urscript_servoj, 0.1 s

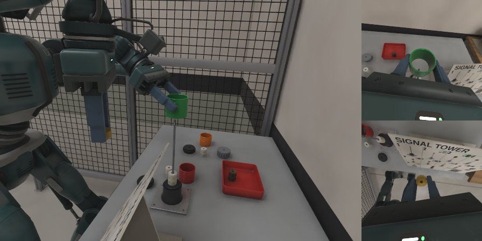R joints 111 45 -89 88 105 -106 -157, 483 -245 1084, 0 1 -100, 37 -93 -1, 27. L joints 85 16 -72 102 38 -87 -114, 561 -23 1074, 80 -17 -58, -22 -98 0, 56. Torso joints 347. Base. Camera 657 -506 1217, -16 92 -36, 98 19 5
servoj([1.9352, 0.7888, -1.5579, 1.5344, 1.8312, -1.8474, -2.7338]) # right
rq_move(193) # right
servoj([1.4902, 0.2805, -1.2513, 1.7857, 0.6599, -1.5190, -1.9951]) # left
rq_move(125) # left
set_torso([0.347])
set_base([0.000, 0.000, 0.0000])

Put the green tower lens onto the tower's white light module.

rq_move(255) # right
servoj([1.4167, 0.2984, -1.3086, 1.8117, 0.5771, -1.4729, -1.9505]) # left
rq_move(150) # left
set_base([0.000, 0.000, 0.0001])
